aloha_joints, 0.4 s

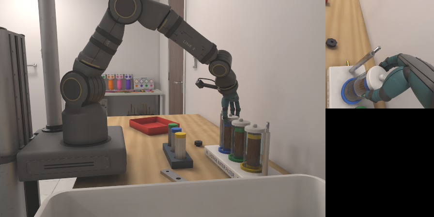R joints 31 26 26 103 31 33 -72, 534 15 146, 0 0 -100, 77 64 0, 50, tips 13 9 104, 20 71 105, 5 71 105. Torso joints 582. Base. Camera 144 -812 328, 18 97 -16, 98 -19 0
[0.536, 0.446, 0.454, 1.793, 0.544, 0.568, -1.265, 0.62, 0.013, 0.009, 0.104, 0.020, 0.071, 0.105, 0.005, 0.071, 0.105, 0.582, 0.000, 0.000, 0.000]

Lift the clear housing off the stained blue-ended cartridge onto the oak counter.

[0.524, 0.385, 0.439, 1.753, 0.521, 0.652, -1.199, 0.43, 0.014, 0.029, 0.102, 0.019, 0.059, 0.105, 0.005, 0.060, 0.103, 0.582, 0.000, 0.000, 0.000]
